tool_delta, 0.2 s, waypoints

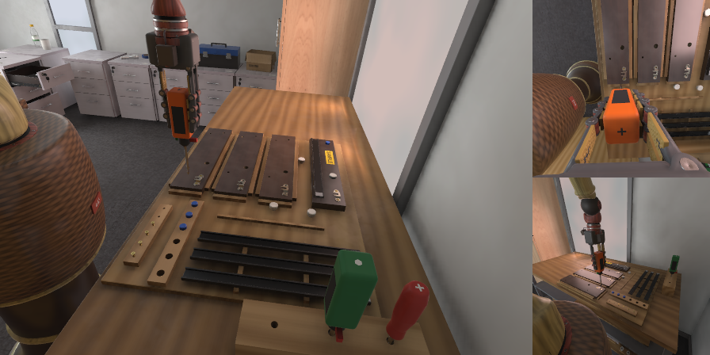R -176 265 616, 1 100 0, 99 -1 -11, 41. Base. Camera 487, 3 55 83, 100 -6 0

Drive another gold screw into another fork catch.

R443488499501499501479 B500500500
